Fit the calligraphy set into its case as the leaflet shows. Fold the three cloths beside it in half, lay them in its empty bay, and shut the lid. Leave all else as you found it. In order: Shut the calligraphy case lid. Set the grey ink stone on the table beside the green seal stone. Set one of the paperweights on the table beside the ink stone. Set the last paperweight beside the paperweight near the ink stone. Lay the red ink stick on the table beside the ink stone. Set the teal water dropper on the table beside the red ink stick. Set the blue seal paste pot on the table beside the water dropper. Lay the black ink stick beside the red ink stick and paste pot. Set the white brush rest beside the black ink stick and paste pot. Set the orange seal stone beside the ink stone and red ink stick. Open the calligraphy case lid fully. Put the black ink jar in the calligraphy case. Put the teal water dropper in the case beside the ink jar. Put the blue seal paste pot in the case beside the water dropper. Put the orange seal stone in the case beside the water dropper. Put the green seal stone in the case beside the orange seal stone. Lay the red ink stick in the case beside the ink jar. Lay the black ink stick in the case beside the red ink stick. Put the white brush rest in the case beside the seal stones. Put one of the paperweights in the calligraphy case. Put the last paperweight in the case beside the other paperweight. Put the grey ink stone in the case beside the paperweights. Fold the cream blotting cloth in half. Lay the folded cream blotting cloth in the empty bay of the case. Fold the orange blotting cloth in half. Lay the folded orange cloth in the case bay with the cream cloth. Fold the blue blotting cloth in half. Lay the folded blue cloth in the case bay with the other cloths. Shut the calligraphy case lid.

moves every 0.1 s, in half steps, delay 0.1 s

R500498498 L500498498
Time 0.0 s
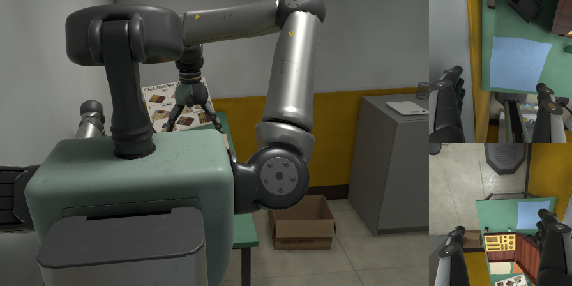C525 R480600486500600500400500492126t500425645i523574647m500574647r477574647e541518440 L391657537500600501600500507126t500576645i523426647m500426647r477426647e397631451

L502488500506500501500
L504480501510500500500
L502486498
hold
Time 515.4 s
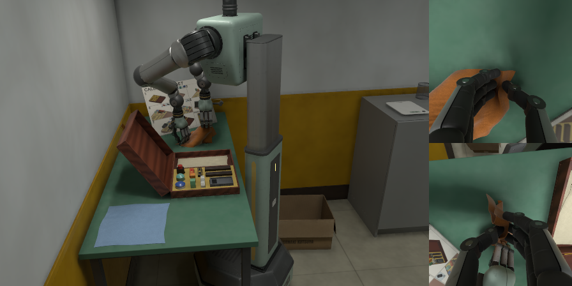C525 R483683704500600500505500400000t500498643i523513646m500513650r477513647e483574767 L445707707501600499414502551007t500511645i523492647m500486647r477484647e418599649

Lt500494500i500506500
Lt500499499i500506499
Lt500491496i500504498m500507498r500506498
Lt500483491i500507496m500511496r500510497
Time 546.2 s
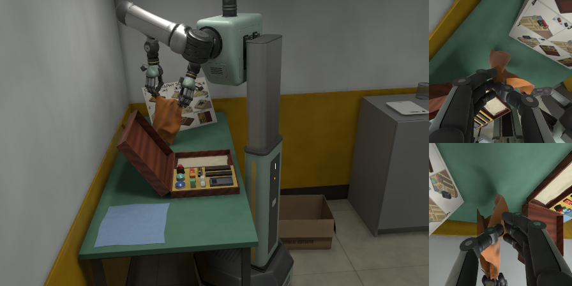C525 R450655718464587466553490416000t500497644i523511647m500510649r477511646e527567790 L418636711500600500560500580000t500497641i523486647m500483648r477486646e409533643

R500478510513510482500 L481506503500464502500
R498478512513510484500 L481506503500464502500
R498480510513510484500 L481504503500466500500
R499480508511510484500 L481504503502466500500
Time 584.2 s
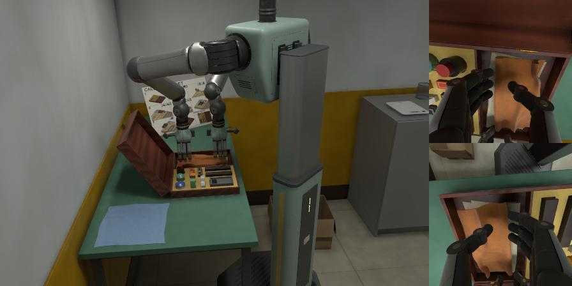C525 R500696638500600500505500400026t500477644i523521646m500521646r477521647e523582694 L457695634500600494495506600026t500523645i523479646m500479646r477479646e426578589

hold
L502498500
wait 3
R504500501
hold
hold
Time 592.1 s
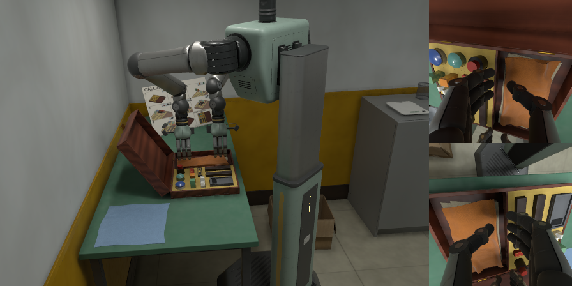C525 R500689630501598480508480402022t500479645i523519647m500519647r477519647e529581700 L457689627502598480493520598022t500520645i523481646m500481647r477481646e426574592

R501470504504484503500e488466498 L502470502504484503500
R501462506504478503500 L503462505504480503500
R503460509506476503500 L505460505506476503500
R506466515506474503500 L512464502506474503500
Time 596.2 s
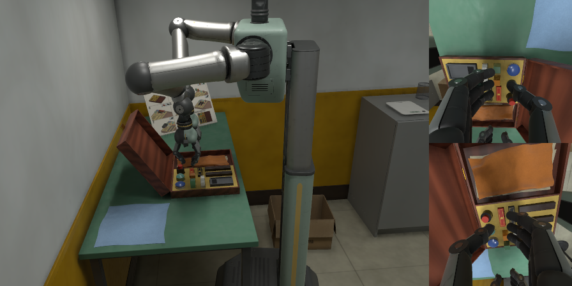C525 R464670613500600500600500503022t500479645i523519647m500519647r477519647e456553669 L465670573500600500400500498022t500520645i523481646m500481647r477481646e446567509

B502499530
B501499519
B501500508
B502499508
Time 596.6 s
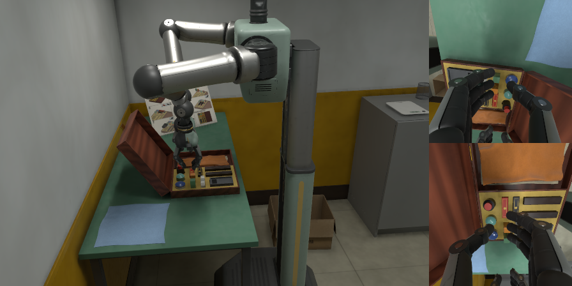C525 R462670606500600500599500511022t500479645i523519647m500519647r477519647e450553663 L466670566500600500401500489022t500520645i523481646m500481647r477481646e451567503

B504499519
B507498534
B509497546
B511496556
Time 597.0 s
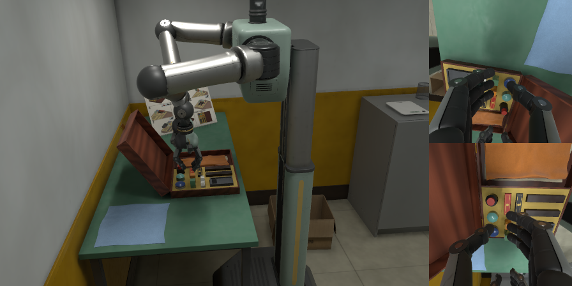C525 R460670602500600500599500516022t500479645i523519647m500519647r477519647e445553657 L466670563500600500401500484022t500520645i523481646m500481647r477481646e454567498

B512496564
B514496570
B515496574
B514496573
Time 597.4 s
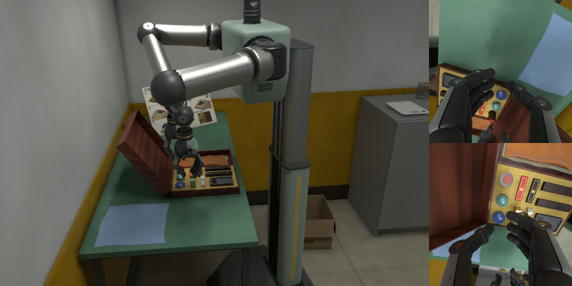C525 R453670583500600500593500537022t500479645i523519647m500519647r477519647e424553631 L468670546500600500407500463022t500520645i523481646m500481647r477481646e473567478

B513496570
B513496567
B512496560
B510497551
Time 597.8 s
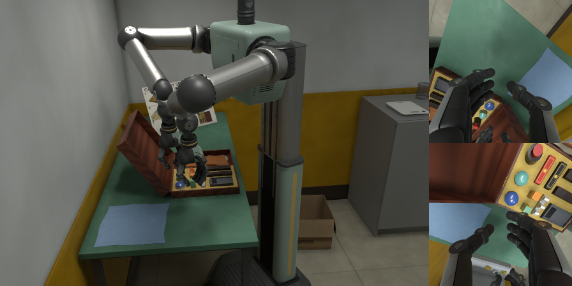C525 R450670566500600500584500554022t500479645i523519647m500519647r477519647e415553611 L472670532500600500416500446022t500520645i523481646m500481647r477481646e487567469

B508497540
B505498526
B502499513
hold
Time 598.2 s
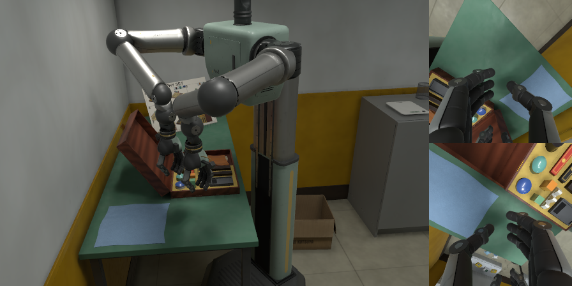C525 R450670555500600500577500564022t500479645i523519647m500519647r477519647e409553595 L476670524500600500423500436022t500520645i523481646m500481647r477481646e499567463

hold
hold
hold
R493500495500496500500 L494500499500496500500t500501500i500499500r500499500
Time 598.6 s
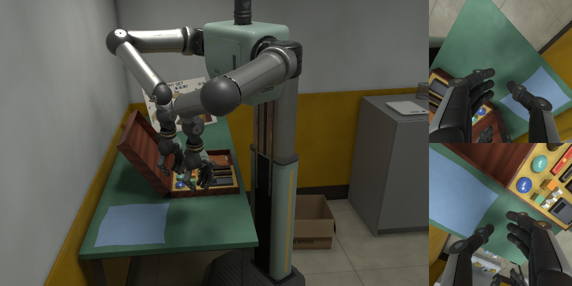C525 R451670555500600500576500565022t500479645i523519647m500519647r477519647e409553595 L477670524500600500423500436022t500520645i523481646m500481647r477481646e499567463

R483502491500494500500t500497500i500503500m500503500r500504500 L488502498500494500500t500504500i500496500m500496500r500496500
R474504488500490500500t500496500i500504500m500504500 L480504499500490500500
R466506482500486500500 L474506500500486500500
R455508477500482500500 L466508497500482500500
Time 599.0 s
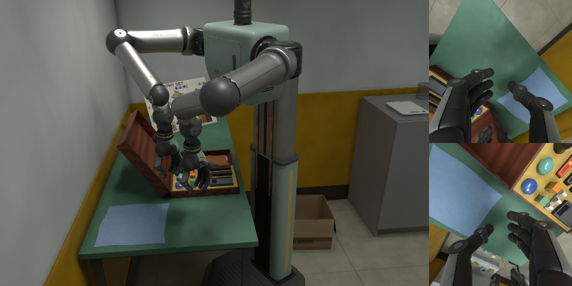C525 R447671553500600500573500568026t500478645i523521647m500521647r477521647e409553595 L474670523500600500426500432027t500523645i523479646m500478647r477479646e499567463

R448508471500480500500 L460510496500478500500
R444508469498478500500e494514509 L458510495498478502500
R442510468498478500500e495520507 L456510495498478502500
R442510470500478500500e501516496 L456510495500478500500
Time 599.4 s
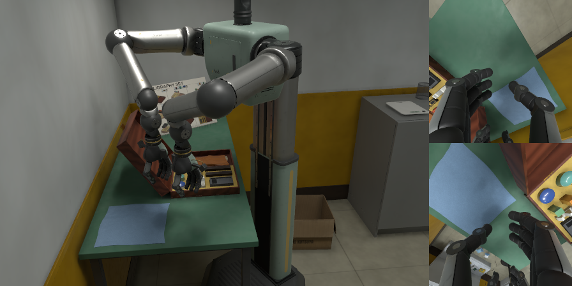C525 R436673546500600500562500578029t500476645i523523647m500523647r477522647e409554596 L465673522500600500438500422029t500524645i523477646m500477647r477477646e497569465

R446510471500478502500 L458510495500478500500
R446510469500478502500 L458512495500476502500
R448512471500478500500 L460514500500476502500
R450516474498478500500 L461520504500478500500
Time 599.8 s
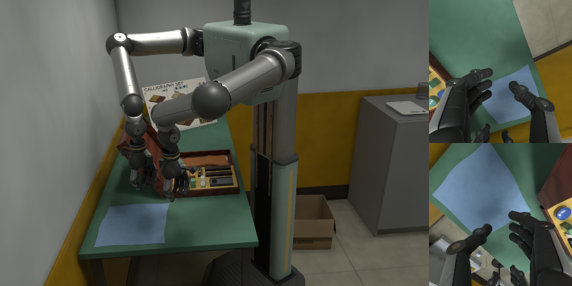C525 R422676539500600501546499589029t500476645i523523647m500523647r477522647e410557593 L454676521500600500454500411030t500524645i523477646m500477647r477477646e493572469

R453522478498478502500e504530488 L462524508500478500500e488512514
R458528483500476502500e504538488 L464528512500478502500e490506513
R460532487500476500500e506542487 L465534519498478500500e476526533
R461536490500478500500e508542485 L464538521498478500500
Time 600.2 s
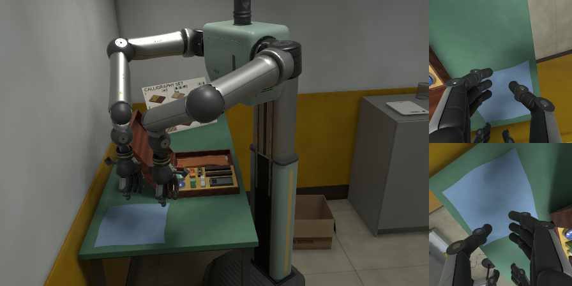C525 R411682534500600500530500595029t500476645i523523647m500523647r477522647e411563591 L445682522500600501470501405030t500524645i523477646m500477647r477477646e488577475

R463538492500478500500e510544485 L466538523500478500500
R465538492500476502500e512544488 L466538521500478502500
R467536491500478502500e515546484 L468536521500478502500
R469534493500480500500e517544483 L470532520500478500500
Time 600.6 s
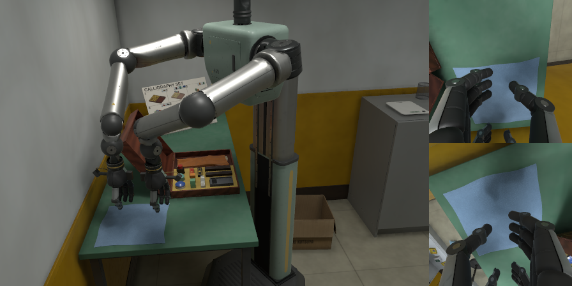C525 R404690532500600501515499599029t500476645i523523647m500523647r477522647e412570589 L438690526500600500485500401030t500524645i523477646m500477647r477477646e484582481

R475528494500482500500e517542483 L477526517500482500500
R483520495500486502500e514534488 L484520512500488502500
R490512498500492502500e511522494 L489512506500492502500
R494506499e509518493 L493506505
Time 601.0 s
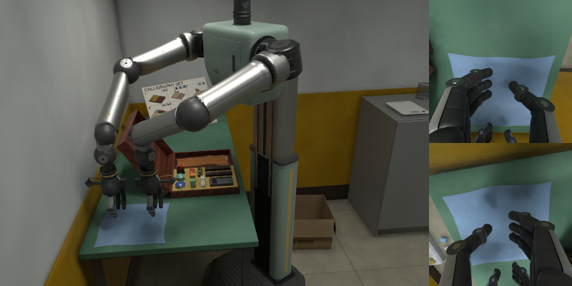C525 R397697530500600501501499600029t500476645i523523647m500523647r477522647e415579586 L432696529500600500499500400030t500524645i523477646m500477647r477477646e481588489

R496504499500498500500e509518493 L497504506500498500500
R500502500500498500500e507510493
hold
hold
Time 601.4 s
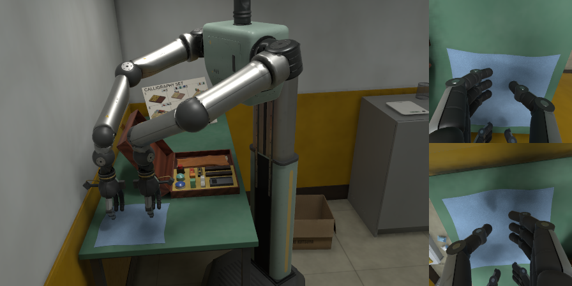C525 R396698530500600501499499600029t500476645i523523647m500523647r477522647e416581586 L431697530500600500501500400030t500524645i523477646m500477647r477477646e481589490

hold
hold
R502504502 L504506501
R500514502 L504514499
R500522502 L504522499
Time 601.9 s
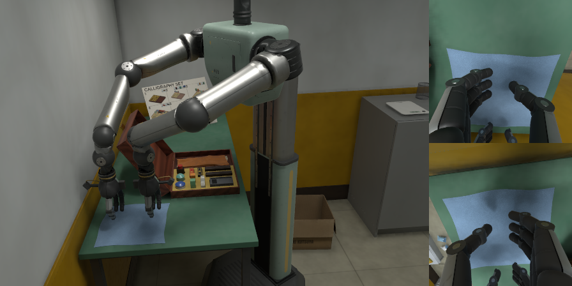C525 R396699530500600501499499600029t500476645i523523647m500523647r477522647e416582585 L431699530500600501500501400030t500524645i523477646m500477647r477477646e481590490

R498526500 L505526497
R498528502498502500500 L506528499
R500528502 L504526501
R502524502 L502520500
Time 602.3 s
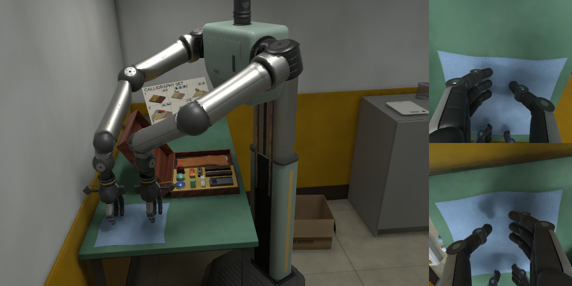C525 R395704530500600501500499600029t500476645i523523647m500523647r477522647e418586584 L432704530500600501501501400030t500524645i523477646m500477647r477477646e481592492

R502516500 L504516501
R502508500e516524490 L504512501
R504506501e513522494 L502506500
hold
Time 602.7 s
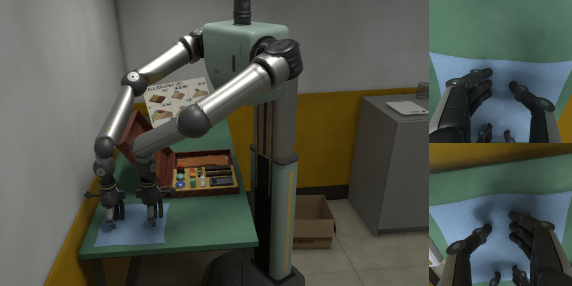C525 R395708530500600501500499600029t500476645i523523647m500523647r477522647e421590583 L432707530500600500500500400030t500524645i523477646m500477647r477477646e481595493

hold
Ri500500499 Lt500501500
Rr500501500
Rt500502500i500497500m500498500r500498500 L502504498t500499500i500501500m500502500r500501500
Rt500505500i500496500m500495500r500494500 Lt500496500i500505500m500505500r500504500
hold
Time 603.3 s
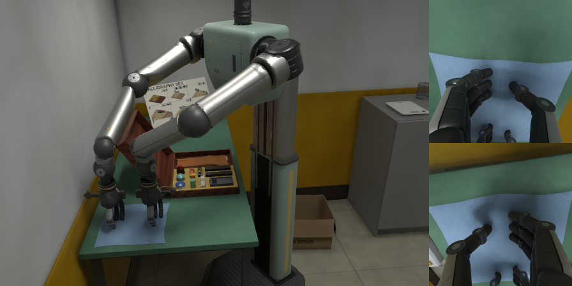C525 R395709530500600500500500600029t500475645i523522646m500522647r477522647e421591583 L432708530500600500500500400030t500524645i523478646m500477647r477478646e481595493

Rt500506500i500495500m500494500r500494500 Li500505500r500504500
Rt500506499i500496500m500495499r500498499 Lt500501500i500505500m500501499r500504500
Rt500506499i500496500m500496500r500499499 L503504496500500500500t500502500r500504500
Rt500509497i500497499m500496499r500493498 L503504496t500492498i500503499m500505499r500503499
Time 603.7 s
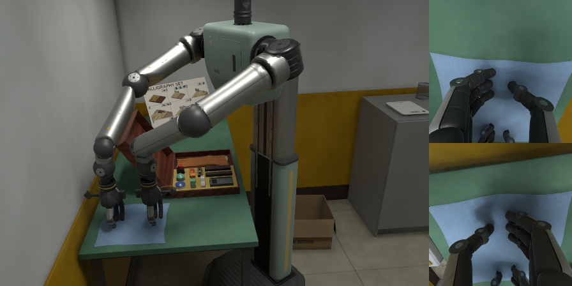C525 R395709530500600500500500600017t500480645i523516646m500515646r477520647e421591583 L432708530500600501500501400026t500523645i523483647m500479646r477483646e481595493

Rt500515494i500494498m500493498r500490497 Lt500484495i500507498m500509498r500506498
R503502505502500500500t500517493i500493497m500492497r500488497 Lt500478491i500510496m500512497r500510496
Rt500511496r500491498 Li500511496m500510497r500509497
Rt500504499i500497499m500497499 Lt500490496i500509497r500507498
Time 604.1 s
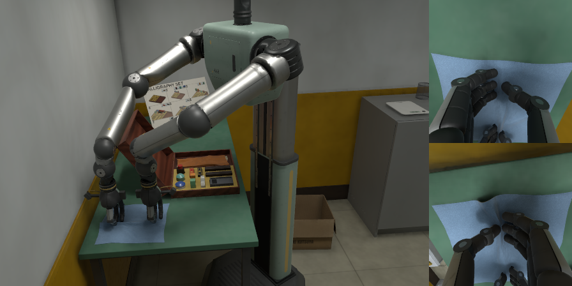C525 R395709530500600501500499600000t500493640i523510644m500510645r477509644e422591583 L432708530500600501500501400000t500505638i523490644m500490644r477491643e481595493

Rt500500501i500500501m500498500r500500501 Lt500498501i500504500m500503500r500503500
Rt500497502i500502502m500499501 Lt500502503i500501501m500502501r500501501
R502498502t500496503r500502502 Lt500503503r500499501
Rt500496502i500502501 Lt500504503i500499501m500501500r500499501
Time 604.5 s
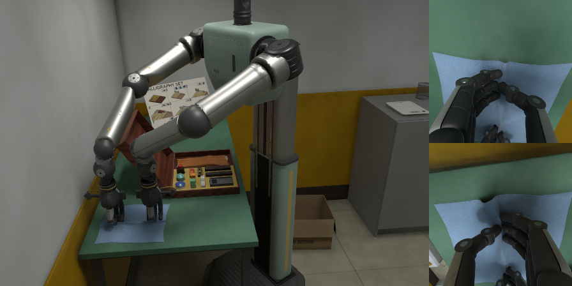C525 R395709530500600501500499600001t500491643i523511645m500510646r477510646e422591583 L432708530500600501500501400000t500505640i523494644m500490645r477493644e482595493

Rt500497502m500500501 Lt500505503i500498502m500500501r500498502
Ri500501501 Lt500505503
Rt500498501r500502501 Lt500505502i500498501m500499501r500498501
R502498502t500498501 L502498500t500504502r500498501
R502494502 L502496500i500498501
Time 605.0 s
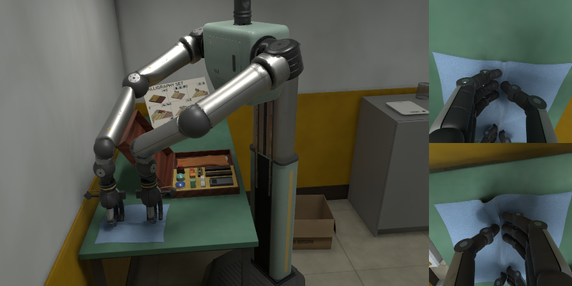C525 R395709530500600501500499600003t500489644i523511646m500510646r477510646e422591583 L432708530500600501500501400003t500510643i523493645m500489645r477492645e482595493

R502490502r500501500 L502492500m500499501
R504486503 L502488500t500505501i500494501m500497501r500495501
R504486503 L502486500m500497501r500495501
R504488503t500497500i500502500m500504500r500503500 L502488502
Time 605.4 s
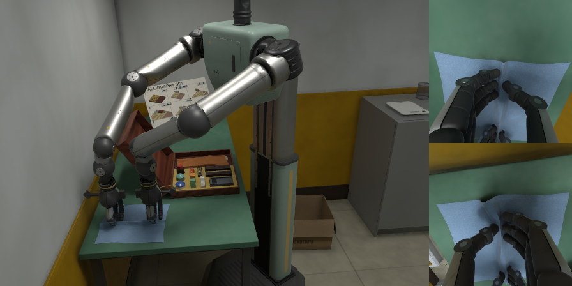C525 R395707530500600501500499600004t500488644i523512646m500510646r477511646e420589583 L432707529500600501500501400007t500513644i523490646m500488646r477490646e482594492

R502490502t500496500i500503500 L502492502
L502496500m500499500
Rm500502500
R504498501
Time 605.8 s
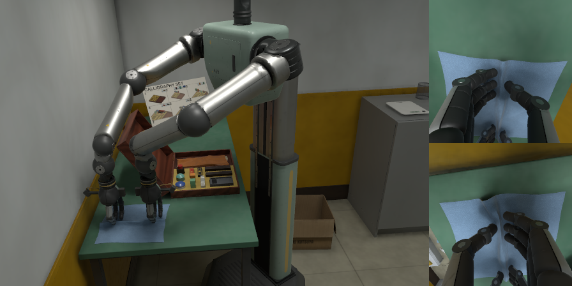C525 R395706530500600501500499600011t500485644i523514646m500514646r477514646e419588584 L432705530500600501500501400013t500516645i523486647m500486647r477486647e481593492

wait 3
R504498503
hold
hold
R504496503t500498500i500501500m500502500r500502500 Lt500501500i500499500m500499500r500499500
R503496507498500500500t500495500i500505500m500505500r500505500 Lt500504500i500496500m500496500r500495500
R501496508t500492500i500508500m500508500r500509500 Lt500507500i500493500m500493500r500492500
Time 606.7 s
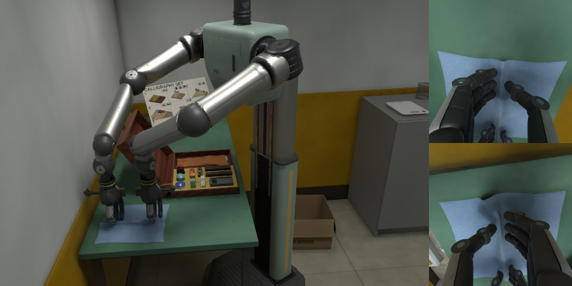C525 R395706530500600501500499600013t500484644i523515646m500515646r477514646e419588584 L432705530500600501500501400013t500516645i523485647m500485647r477486647e481593492

R500496510496500501500t500489500i500511500m500510500r500511500 L502496502
R502496511i500509500m500509500r500509500 L502496502498498500500r500496500
R503496509498500500500t500494500 Li500498500m500498500
R503498507498500500500
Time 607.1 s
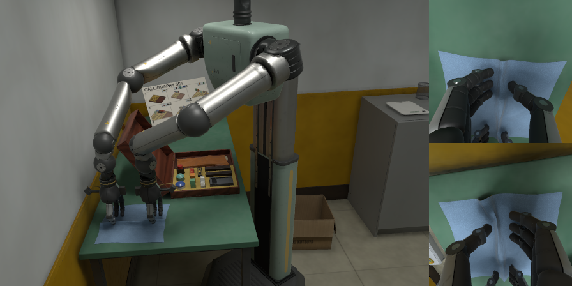C525 R395705532500600499500501600032t500474645i523525646m500524646r477525646e416587588 L432705530500600500501500400026t500522645i523479647m500479647r477478647e481593492

R503498507
R503504505 L504502499
R502508500 L504506501
R504510501 L502508500
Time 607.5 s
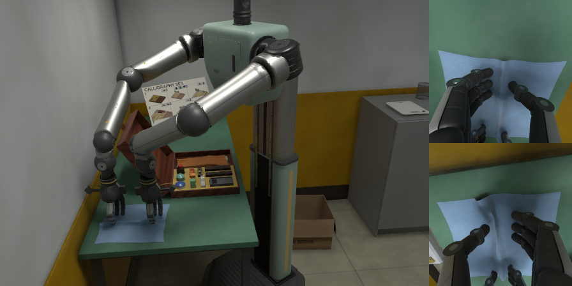C525 R395706533500600498500502600038t500471645i523527646m500527647r477527646e416588589 L432705530500600500501500400027t500523645i523478647m500478647r477478647e481594492

R504508501 L502506500
R502506500 L502504500
R502502500 L502504500
R502500502
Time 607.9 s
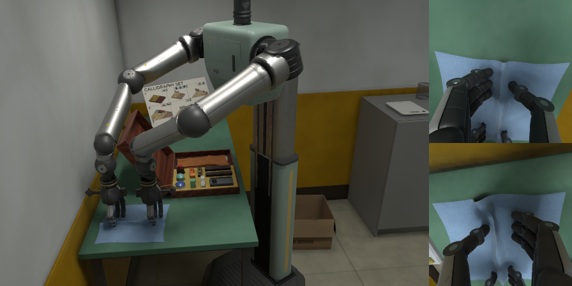C525 R395708533500600498500502600038t500471645i523527646m500527647r477527646e417589589 L432707530500600500501500400027t500523645i523478647m500478647r477478647e481595493

R502500502 L502500500
hold
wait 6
L500500500
R504500503
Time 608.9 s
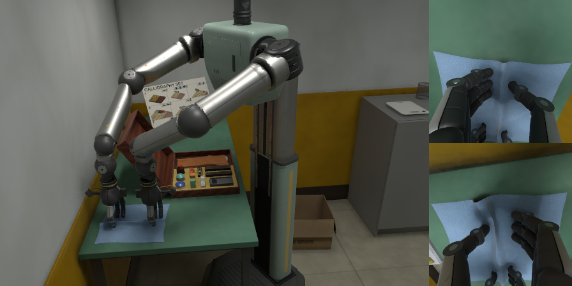C525 R395708533500600498500502600038t500471645i523527646m500527647r477527646e417589589 L432707530500600500501500400027t500523645i523478647m500478647r477478647e481595493

L502500500
hold
R502500500
hold
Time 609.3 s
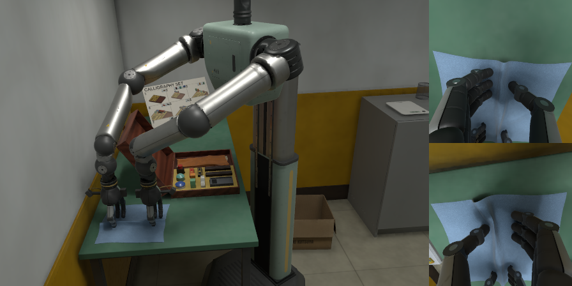C525 R395709533500600498500502600038t500471645i523527646m500527646r477527646e417589589 L432707530500600500501500400027t500523645i523478647m500478647r477478647e481595493

hold
Rt500501500i500499500m500499500r500499500 Lt500499500i500502500m500502500r500502500
Rt500504500i500496500m500496500r500496500 Lt500495500i500505500m500505500r500505500
hold
Rt500504500i500496500m500496500r500496500 Lt500495500i500505500m500506500r500505500
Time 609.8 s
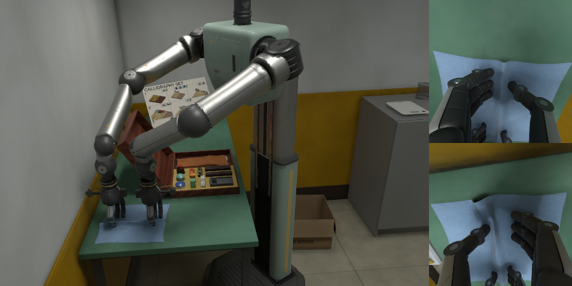C525 R395709533500600498500502600035t500473645i523526646m500526646r477526646e417589588 L432707530500600500501500400023t500521645i523481647m500481647r477480647e481595493

Rt500504500i500496500m500495500r500496500 Lt500495500i500505500m500506500r500506500
Rt500504500i500496500r500496500 Lt500495500i500505500m500506500
Rt500504500i500496500m500495500r500496500 L503500496t500495500i500505500m500506500r500506500
Rt500504500i500496500m500495500r500496500 Lt500495500i500505500m500506499r500504499
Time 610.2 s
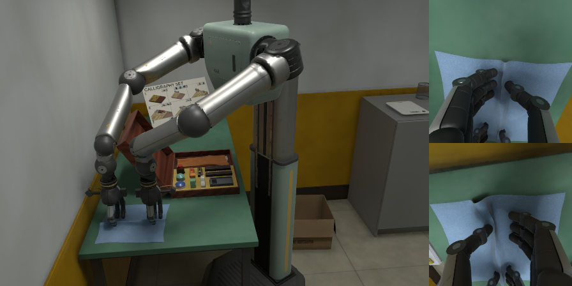C525 R395708533500600498500502600029t500478644i523521646m500524647r477521646e417589588 L432707530500600500501500400010t500515645i523487647m500488647r477483648e481595493

Rt500504500i500496500r500496500 Lt500495500i500505500m500506500r500502499
Rt500504500i500496500m500499499r500496500 Lt500495500i500505500m500506500
Rt500504500i500496500r500496500 Lt500495500i500505500m500505500
Rt500504500i500496500r500496500 Lt500495500i500506500m500506500
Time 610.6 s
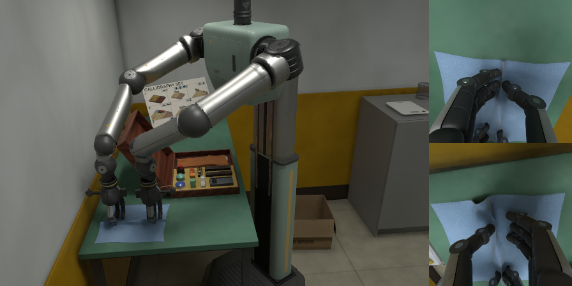C525 R395709533500600498500502600024t500482644i523517646m500524646r477516646e417589588 L432707530500600500501500400000t500511645i523493647m500493647r477484647e481595493

Rt500504500i500496500m500500501r500496500 Lt500495500i500506500m500502499
Rt500504500i500495500m500501500r500495500 Lt500494500i500506500
Rt500504500r500495500 Lt500494498i500502499m500506498r500502500
Rt500504500i500495500r500495500 Lt500487493i500506497m500512496r500507498
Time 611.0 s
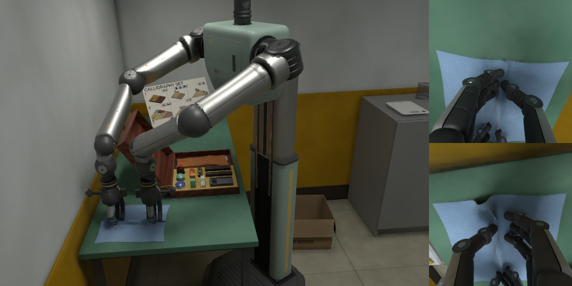C525 R395709533500600498500502600021t500486644i523514647m500525646r477512646e417589588 L432707530500600500501500400000t500509646i523498647m500491648r477484647e481595493

Rt500504500i500499500r500495500 Lt500480489i500510495m500516494r500511497
Rt500504500r500495500 Lt500478487i500510495m500518493r500511496
Rt500504500r500495500
Rt500504501r500495500
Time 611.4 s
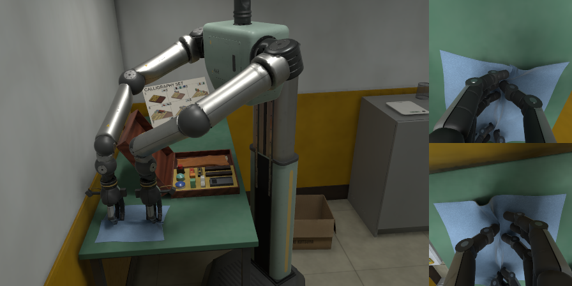C525 R395709533500600498500502600017t500490645i523514647m500525646r477506647e417589588 L432707530500600500501500400000t500506645i523506643m500491648r477495644e481595493

Rt500504501r500495500
Rt500505500r500495500
Rt500506500
Rt500506497i500496499m500498500r500497498
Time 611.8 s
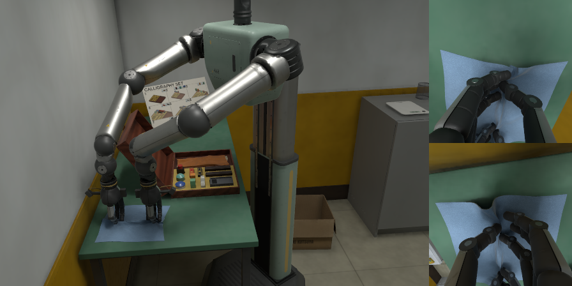C525 R395708532500600498500502600013t500494646i523514647m500525646r477502647e417589588 L432707530500600500501500400000t500506645i523508642m500491648r477496643e481595493

Rt500513493i500492497m500493498r500492496
Rt500519488i500488495m500488497r500488494
Rt500518489i500490496
Rt500511493
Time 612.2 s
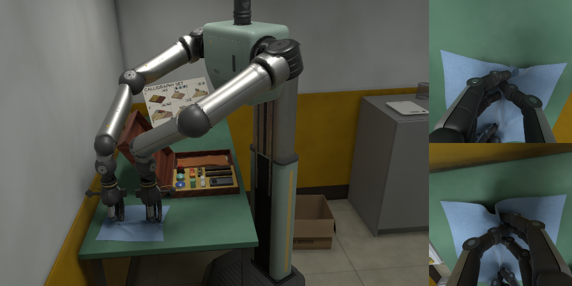C525 R395709533500600498500502600000t500505640i523505643m500519645r477496644e417589588 L432707530500600500501500400000t500506645i523508642m500491648r477496643e481595493

R502498502
Ri500498500m500493498
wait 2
Rt500507496
R500498500
Rm500492498
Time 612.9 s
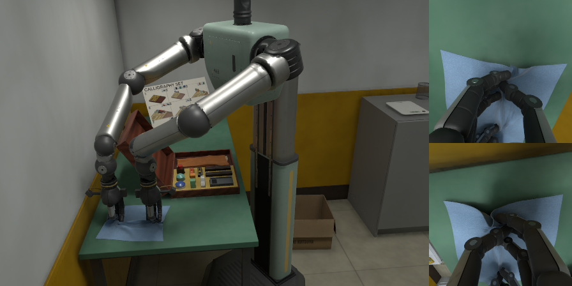C525 R395709533500600498500502600000t500508638i523500643m500519645r477494643e417589589 L432707530500600500501500400000t500506645i523508642m500491648r477496643e481595493

hold
Ri500499500
hold
Rt500507496
Li500494501r500489504
hold
Rt500507496i500499500m500490497 Li500494501r500491503
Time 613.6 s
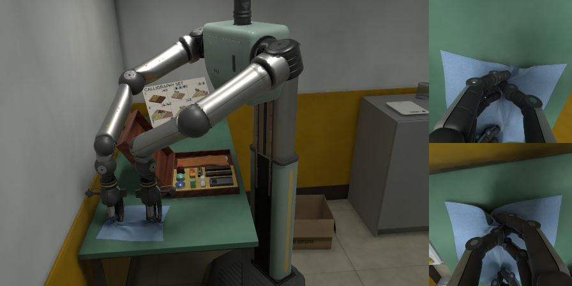C525 R395709533500600498500502600000t500509638i523500643m500520646r477491642e417589588 L432707530500600500501500400000t500506645i523506642m500491648r477491645e481595493

Li500493502
Li500492502
Ri500499499 Li500492502
Li500492502
